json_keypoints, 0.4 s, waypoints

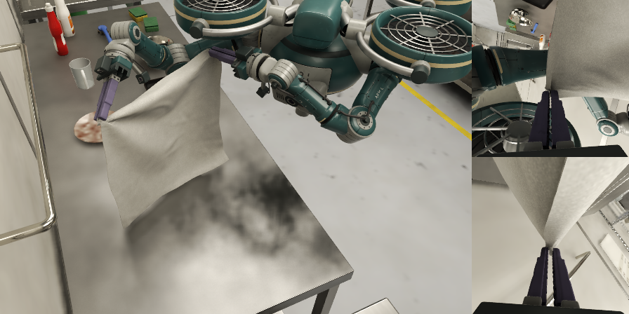R 524 -378 396, 90 20 -38, 6 81 59, 7. L 178 -250 395, -35 -93 -12, 91 -31 -27, 3. Camera 1094 150 977, -67 -24 -70, -35 94 1
{"right": {"points": [415.3, -402.6, 441.0, 522.9, -389.2, 387.9, 524.7, -367.7, 403.6]}, "left": {"points": [220.6, -139.0, 409.7, 188.5, -253.8, 391.8, 168.0, -246.8, 397.8]}}

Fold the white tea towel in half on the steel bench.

{"right": {"points": [446.7, -344.9, 408.1, 548.2, -318.7, 348.4, 547.4, -297.1, 361.9]}, "left": {"points": [237.2, -71.1, 373.0, 210.6, -186.3, 349.3, 188.5, -180.5, 358.5]}}
